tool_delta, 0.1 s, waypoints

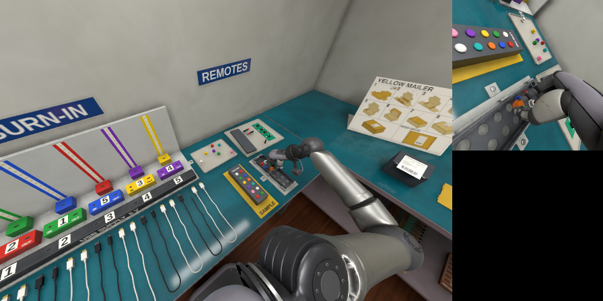R 201 538 403, 0 100 0, -79 0 61, 2, tips 12 28 105, 13 49 106, 6 37 58, -8 35 51. Base. Head -36 47. Camera 590, 0 73 68, 100 0 0

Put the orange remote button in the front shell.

R501502522500500502498t500506498i501496499m500500500r500500500 B500500500 E502500
